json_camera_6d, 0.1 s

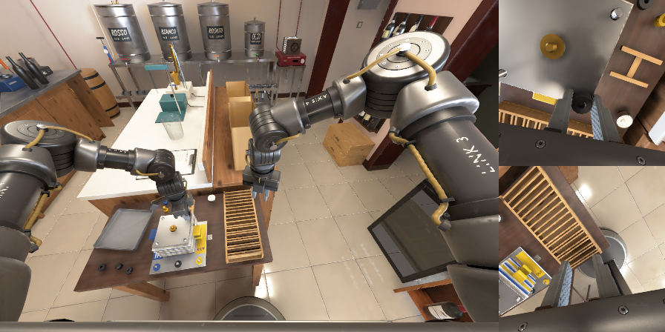R 37 104 586, 0 70 72, 97 19 -18, 30. L -264 204 704, 0 70 72, -24 -69 68, 26. Base. Head 0 46. Camera 1615, 0 -70 -72
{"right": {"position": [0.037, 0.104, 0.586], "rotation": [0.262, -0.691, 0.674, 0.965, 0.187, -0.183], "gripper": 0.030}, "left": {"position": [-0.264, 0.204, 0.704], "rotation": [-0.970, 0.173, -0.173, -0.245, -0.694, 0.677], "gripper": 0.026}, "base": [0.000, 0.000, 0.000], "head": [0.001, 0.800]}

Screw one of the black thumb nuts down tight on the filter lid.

{"right": {"position": [0.037, 0.104, 0.587], "rotation": [0.262, -0.691, 0.674, 0.965, 0.187, -0.183], "gripper": 0.030}, "left": {"position": [-0.264, 0.203, 0.705], "rotation": [-0.941, -0.245, 0.234, 0.339, -0.674, 0.657], "gripper": 0.000}, "base": [0.000, 0.000, 0.000], "head": [0.000, 0.800]}
